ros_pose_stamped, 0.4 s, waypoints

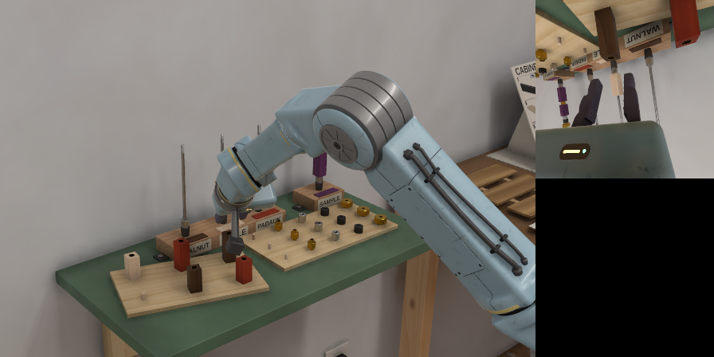R 719 61 983, 63 -21 -75, 31 95 0, 33. Base. Camera -317 831 1598, 70 -60 -39, -64 -77 1
pose: {position: {x: 0.7188, y: 0.0609, z: 0.9826}, orientation: {x: 0.148, y: 0.923, z: -0.058, w: 0.350}}
gripper: {position: 0.0331}
base: {forward: 0.0000, left: 0.0000, turn_left: 0.000}

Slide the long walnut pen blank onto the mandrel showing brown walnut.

pose: {position: {x: 0.7180, y: 0.0580, z: 0.9414}, orientation: {x: 0.148, y: 0.923, z: -0.058, w: 0.349}}
base: {forward: 0.0000, left: -0.0001, turn_left: 0.000}
